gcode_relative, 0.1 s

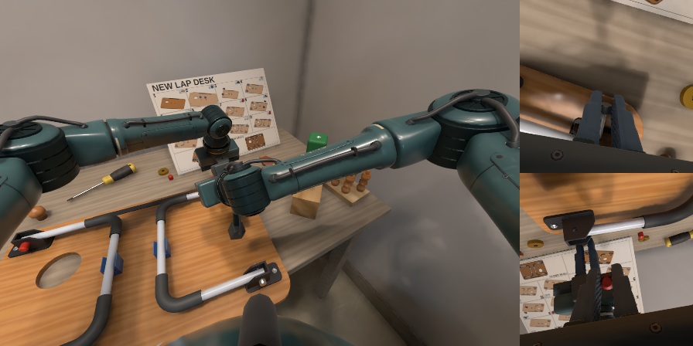R 475 105 126, 70 41 -58, -51 86 0, 13. L 597 127 45, 22 12 -97, 50 -87 1, 12. Base. Head 0 40. Camera 115 0 459, 77 0 -64, 0 -100 0

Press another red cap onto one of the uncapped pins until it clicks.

T1 G91 G1 X0.0 Y0.0 Z0.0 A0.0 B0.0 C0.0 S0.0
T2 G91 G1 X-4.0 Y-2.3 Z0.1 A0.0 B0.0 C0.0 S2.7
